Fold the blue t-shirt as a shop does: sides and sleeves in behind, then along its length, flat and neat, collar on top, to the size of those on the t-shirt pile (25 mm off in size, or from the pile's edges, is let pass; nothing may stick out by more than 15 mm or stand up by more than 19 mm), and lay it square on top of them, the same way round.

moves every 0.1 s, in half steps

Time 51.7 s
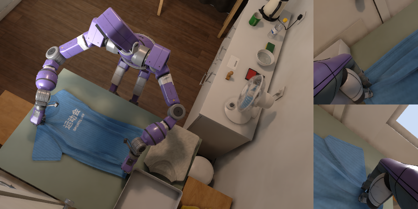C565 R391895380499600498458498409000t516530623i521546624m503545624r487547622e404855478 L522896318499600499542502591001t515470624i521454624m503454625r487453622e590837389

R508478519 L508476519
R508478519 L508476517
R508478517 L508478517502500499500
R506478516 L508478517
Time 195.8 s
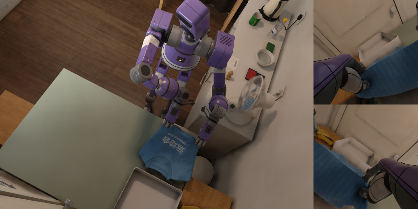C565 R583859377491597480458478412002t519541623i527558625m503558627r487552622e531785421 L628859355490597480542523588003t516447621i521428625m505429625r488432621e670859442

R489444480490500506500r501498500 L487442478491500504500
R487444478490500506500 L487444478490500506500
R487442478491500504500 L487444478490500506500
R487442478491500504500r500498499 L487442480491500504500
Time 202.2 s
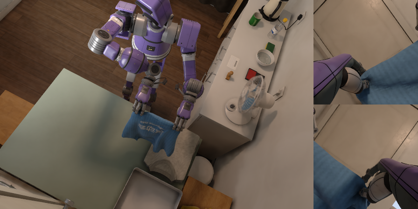C565 R533799372482582446474443422001t519541623i527558625m502557627r487551622e478754440 L580799357482582445526558578002t516446620i521428625m504429625r488432621e614839432

B495474526
B495471530
B495468533
B494465536
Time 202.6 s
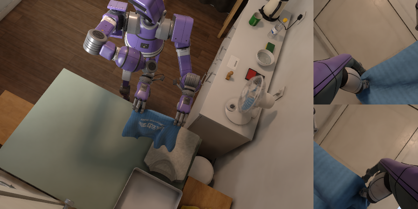C565 R533799375487582444481443420001t519541623i527558625m502557627r487551622e472754438 L581799364487582444519558579002t516446620i521428625m504429625r488432621e609839442

B494463538
B494462539
B494462539
B493462539
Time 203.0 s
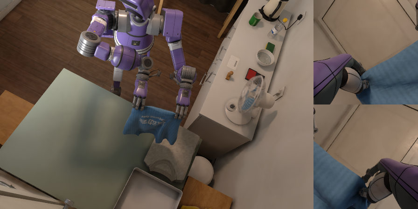C565 R532799379493582443490443419001t519542623i527558625m502557627r487551622e465754434 L581799373493582443510558581002t516446620i521428625m504429625r488432621e601839454

B494463538
B494465536
B495467534
B495470531
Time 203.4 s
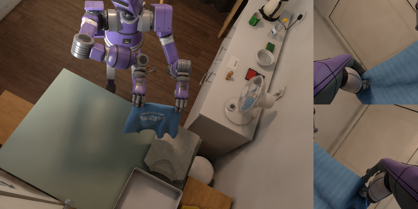C565 R532799382499582443499443418001t519542623i527558625m502557627r487551622e459754430 L581799382500582442501558582002t516446620i521428625m504429625r488432621e592839464

B495474527
B496478523
B497483518
B498488513
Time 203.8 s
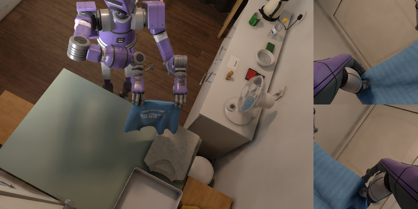C565 R531799384504582443505443418001t520542623i527558625m502557627r487551622e455754427 L580799387504582442496558582002t516446620i521428625m504429625r488432621e585839470

B498493508
hold
hold
hold
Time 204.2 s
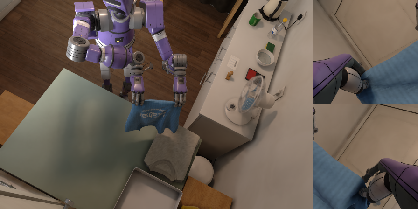C565 R531799385504582443506443418001t520542623i527558625m502557627r487551622e455754426 L581799388504582443494558582002t516446620i521428625m504429625r488432621e584839471

hold
hold
hold
hold
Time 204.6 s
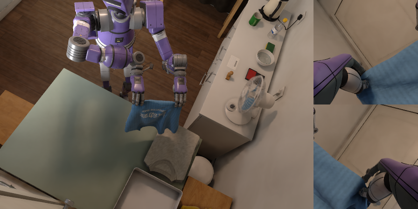C565 R531799385504582443506443418001t520542623i527558625m502557627r487551622e455754426 L581799388504582443495558582002t516446620i521428625m504429625r488432621e584839471

hold
hold
hold
hold
